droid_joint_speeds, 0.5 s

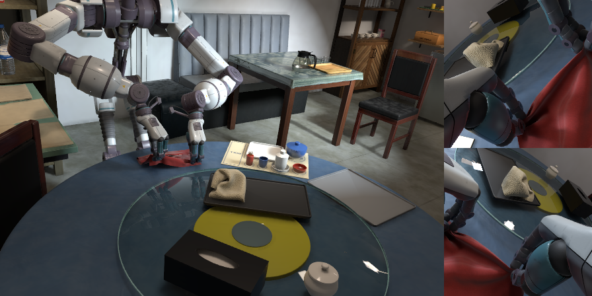R joints 105 40 -109 103 42 -52 72, 741 -91 71, -3 -1 -100, 98 22 -4, 0, tips 22 52 151, 29 69 154, 6 67 153. L joints 65 36 -62 102 25 -68 52, 735 82 23, 1 0 -100, -99 14 -1, 0, tips 23 -55 151, 31 -72 154, 6 -64 151. Torso joints 483. Base. Camera 2048 -607 794, -76 48 -43, 49 86 9

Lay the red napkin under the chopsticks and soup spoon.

[0.00, 0.00, 0.00, 0.00, 0.00, 0.00, 0.00, 1.00, 0.000, 0.000, 0.000, 0.000, 0.000, 0.000, 0.000, 0.000, 0.000, 0.02, 0.01, 0.02, 0.05, 0.02, -0.06, 0.00, 1.00, 0.000, -0.002, 0.000, 0.000, 0.000, 0.000, -0.001, 0.002, 0.000, 0.000, 0.000, 0.000, 0.000]
